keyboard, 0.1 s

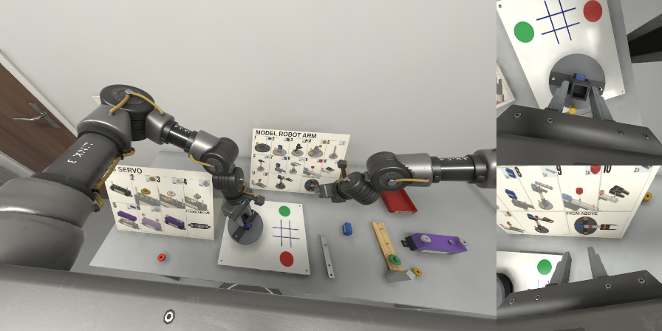R 299 580 356, -8 86 50, 99 0 16, 32. L -13 592 245, 21 96 -16, -58 0 -82, 40. Base. Head 5 50. Camera 725, 0 77 64, 100 0 0

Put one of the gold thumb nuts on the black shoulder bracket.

R> d16 f4 s12 e3 z4 L> a2 r12 w4 q2 l1
